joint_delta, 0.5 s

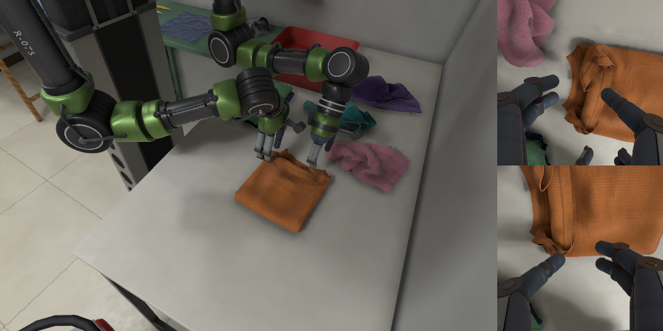R joints -43 -3 108 31 -79 126, 348 98 94, 5 1 -100, 12 -99 -1, 36, tips 0 -27 145, 12 26 146, -12 26 147. L joints -3 -1 108 32 -99 108, 453 162 94, -2 13 -99, 12 -98 -13, 50, tips 0 34 145, 12 -33 146, -12 -33 147. Torso joints 696. Base. Camera 636 -367 659, -41 51 -76, 78 62 0

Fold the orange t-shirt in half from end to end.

R641465518553433379501t500500500i500500500m500500500 L389490507413522587499t500500500i500500500m500500500 B500500500
